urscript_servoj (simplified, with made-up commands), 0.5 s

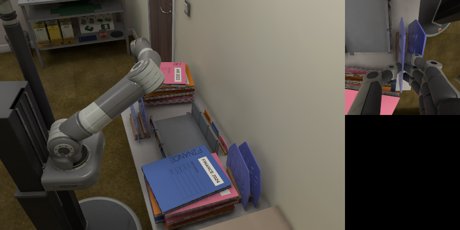R joints -6 54 78 104 -76 86 -119, 315 451 235, -7 -1 -100, -97 -23 7, 0, tips 0 -12 175, 30 9 178, 0 9 178, -30 9 178. Torso joints 731. Base. Camera 413 -758 1181, 5 74 -67, 100 -5 1
servoj([-0.1077, 0.9399, 1.3582, 1.8102, -1.3336, 1.4945, -2.0748])
rq_move(255)
set_thumb([0.000, -0.012, 0.175])
set_index([0.030, 0.009, 0.178])
set_middle([0.000, 0.009, 0.178])
set_ring([-0.030, 0.009, 0.178])
set_torso([0.731])
set_base([0.000, 0.000, 0.0000])

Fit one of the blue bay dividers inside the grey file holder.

servoj([-0.0701, 0.8540, 1.3947, 1.6942, -1.2636, 1.6393, -2.0331])
set_thumb([0.000, 0.007, 0.165])
set_index([0.030, 0.000, 0.174])
set_middle([0.000, 0.000, 0.174])
set_ring([-0.030, -0.002, 0.173])
